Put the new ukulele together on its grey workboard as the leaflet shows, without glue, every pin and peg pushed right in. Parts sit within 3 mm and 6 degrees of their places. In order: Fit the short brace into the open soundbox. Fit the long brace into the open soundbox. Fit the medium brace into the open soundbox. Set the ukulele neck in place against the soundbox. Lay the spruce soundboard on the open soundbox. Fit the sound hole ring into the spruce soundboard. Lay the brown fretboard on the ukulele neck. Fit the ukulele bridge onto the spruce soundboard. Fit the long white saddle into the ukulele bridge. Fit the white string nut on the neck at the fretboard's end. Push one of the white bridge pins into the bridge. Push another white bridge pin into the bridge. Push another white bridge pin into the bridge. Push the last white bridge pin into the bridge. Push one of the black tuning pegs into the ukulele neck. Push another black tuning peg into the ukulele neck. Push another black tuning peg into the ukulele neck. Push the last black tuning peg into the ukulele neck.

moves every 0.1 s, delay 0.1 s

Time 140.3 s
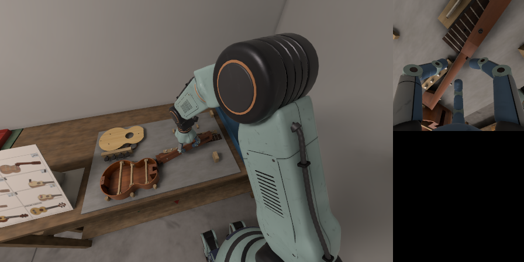C550 R489655354502599510549507413045t500469646i526515647m473515646e522529298

R500504500
hold
hold
Rt500506500i495497500m505497500
Rt500512500i489494500m510494500
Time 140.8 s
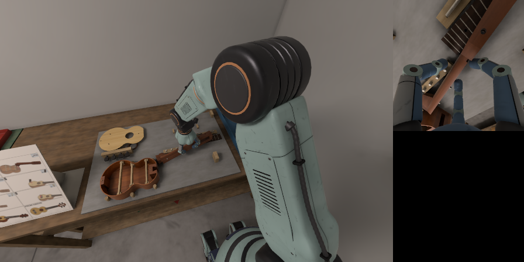C550 R489656354502599510549508413045t500470646i526515647m473515646e521529298

Rt500512500i489494500m510494500
Rt500511500i490494500m510494500
Rt500502499i496497498m504497498
Rt500507496i492494494m509494494
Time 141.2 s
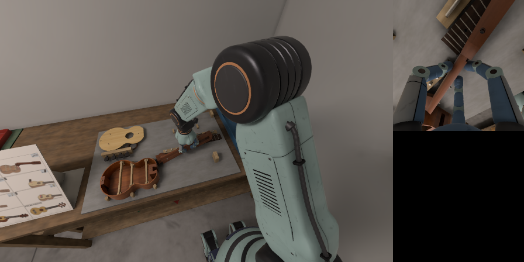C550 R489656354502599510549508413024t500480648i516511648m483511648e521529298

Rt500512493i487491490m513491491
hold
Rt500513494i490491494m509491494
R500496500t500513494i495491497m505491497
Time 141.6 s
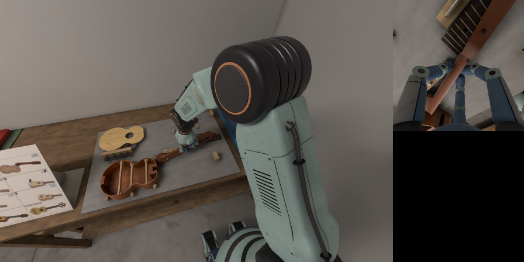C550 R489656354502599510549507413014t500481646i508509642m492510642e521529298

R500491499t500514494
R501484498
R502478496500502501500
R503475492500504501500t500512494i494492495m505492495
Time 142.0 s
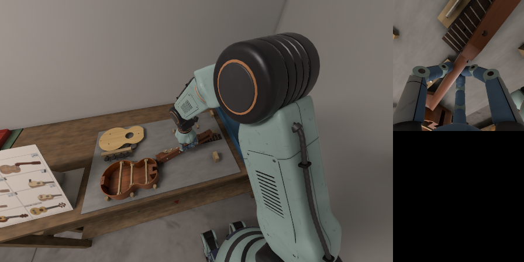C550 R489652354502599510549508413012t500481646i507509643m493509643e523527296

R505475490500506500500
R504480491500506500500
R503486493500505501500
R502492496
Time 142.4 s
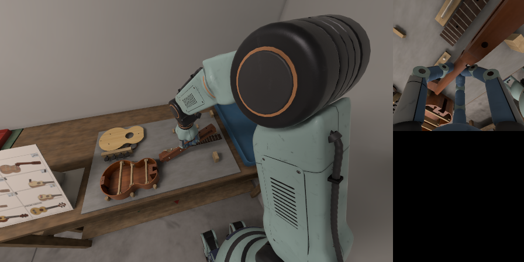C550 R491642350502599510542508410010t500482646i506509642m493508642e527521289

R501497499500501500500
R500500500t500511495i495492496m504493497
hold
R501500499
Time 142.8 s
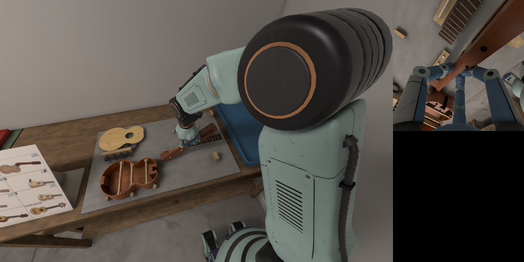C550 R491640349502599510539509409010t500482645i506509642m494508642e528520288

R503504496
R506508494
R508511492
R509512491
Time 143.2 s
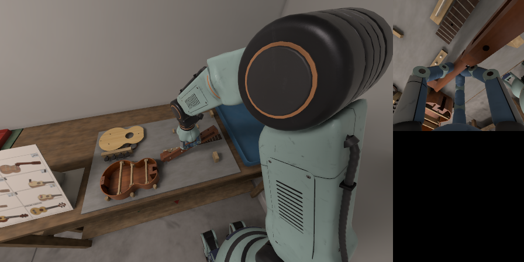C550 R493642347502599510539509409010t500482645i506508642m493507642e528520288

R509512491
R509512492m505494496
R508513494t500507498i495495497
R507515495i494496497m506497497
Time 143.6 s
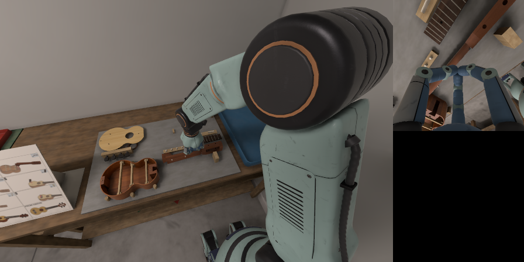C550 R496647344502599510540509409000t500491642i506503641m493503641e528520288

R506516496t500495505i506504506m495504506
R504514498t500496502i503502503m497503503
R502511499t500495503i506503504m494504504
R501507500m497502502
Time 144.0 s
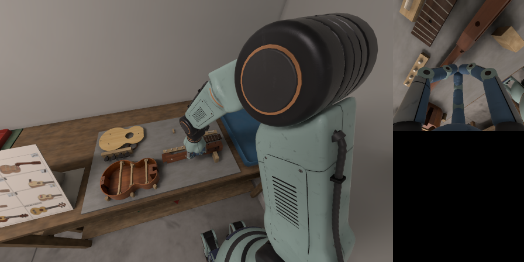C550 R499654342502599510539509409007t500488645i509505645m490505645e527522291

hold
Rt500499501
Rt500494501i504503500m496502500
R500497499t500483500i515509500m486508500
